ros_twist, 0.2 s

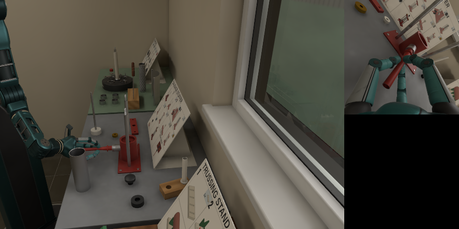R 332 195 65, 46 83 -31, 88 -38 30, 8, tips 0 -11 151, 11 6 151, -12 7 151. Base. Camera 1244 -422 766, -55 70 -45, 78 62 1

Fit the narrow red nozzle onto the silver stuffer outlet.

twist: {linear: {x: 0.000, y: 0.000, z: -0.001}, angular: {x: 0.00, y: 0.00, z: 0.00}}
gripper: {position: 0.000}
thumb: {thumb_x: 0.000, thumb_y: 0.000, thumb_z: 0.000}
index: {index_x: 0.000, index_y: 0.000, index_z: 0.000}
middle: {middle_x: 0.000, middle_y: 0.000, middle_z: 0.000}
cmd_vel: {linear: {x: 0.000, y: 0.000}, angular: {z: 0.00}}
